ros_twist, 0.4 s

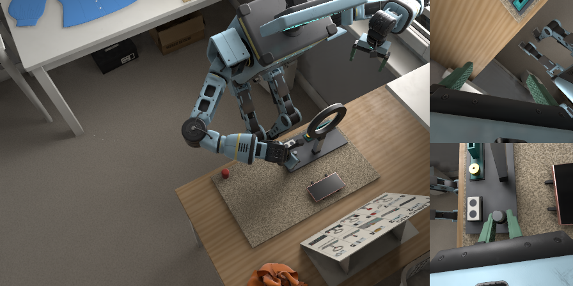R 476 -175 833, -8 57 -82, 99 14 0, 22. L 342 238 1041, 0 0 -100, -86 -50 0, 110. Base. Camera 1033 -762 2267, -47 20 -86, 48 88 -5

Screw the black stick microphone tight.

right_twist: {linear: {x: 0.000, y: 0.000, z: 0.000}, angular: {x: 0.02, y: 0.00, z: -1.34}}
right_gripper: {position: 0.000}
left_twist: {linear: {x: 0.000, y: 0.000, z: 0.000}, angular: {x: 0.00, y: 0.00, z: 0.00}}
left_gripper: {position: 0.110}
cmd_vel: {linear: {x: 0.000, y: 0.000}, angular: {z: 0.000}}
